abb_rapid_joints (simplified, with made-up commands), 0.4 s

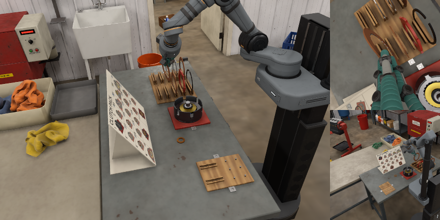R joints 51 -52 30 98 -60 71 86, 538 -276 1103, 0 -56 -83, -99 -13 9, 7. Torso joints 851. Base. Camera 771 960 1753, -13 -79 -60, -98 21 -6
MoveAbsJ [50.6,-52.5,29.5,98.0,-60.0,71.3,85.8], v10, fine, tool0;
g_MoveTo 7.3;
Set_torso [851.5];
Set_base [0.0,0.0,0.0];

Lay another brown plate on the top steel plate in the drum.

MoveAbsJ [34.6,-59.1,32.7,107.9,-74.7,89.9,73.0], v300, fine, tool0;
g_MoveTo 0.1;
Set_base [0.0,-0.2,0.0];
